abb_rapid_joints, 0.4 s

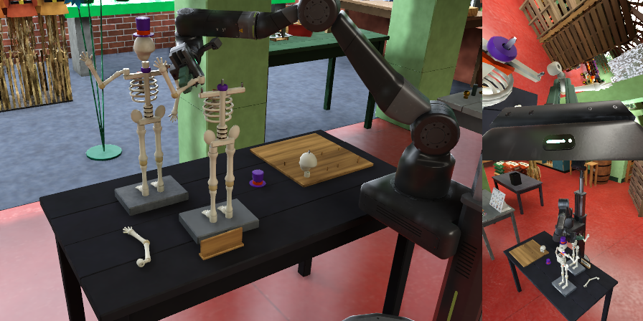R joints -42 56 35 75 106 20, 402 558 446, -83 51 -25, 4 49 87, 9. Torso joints 524. Base. Camera -644 1092 814, 74 -50 -44, -55 -83 3
MoveAbsJ [-41.6,56.1,35.3,74.6,106.0,20.0], vmax, fine, tool0;
g_MoveTo 9.2;
Set_torso [523.7];
Set_base [0.0,0.0,0.0];

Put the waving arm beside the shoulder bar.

MoveAbsJ [-41.9,56.4,36.5,73.2,104.9,18.8], vmax, fine, tool0;
g_MoveTo 0.0;
Set_base [0.0,0.2,0.0];
